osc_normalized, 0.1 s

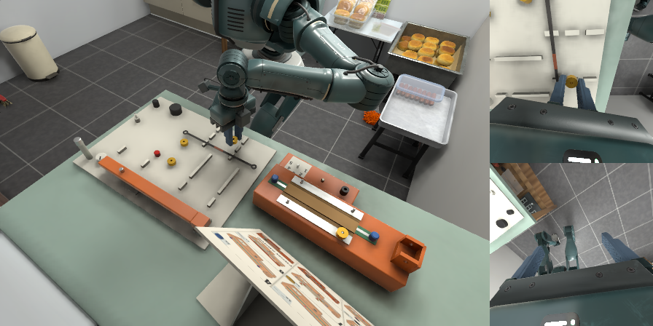R 357 -214 268, 0 0 -100, 0 -100 0, 110. L 356 340 54, 0 0 -100, -100 -7 0, 22. Base. Camera 649 726 561, -41 -46 -79, -77 64 2

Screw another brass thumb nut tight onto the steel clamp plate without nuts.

[0.000, 0.000, 0.000, 0.000, 0.000, 0.000, -1.00, -0.018, 0.114, 0.073, 0.001, -0.001, 0.133, 0.99, 0.000, 0.000, 0.000]
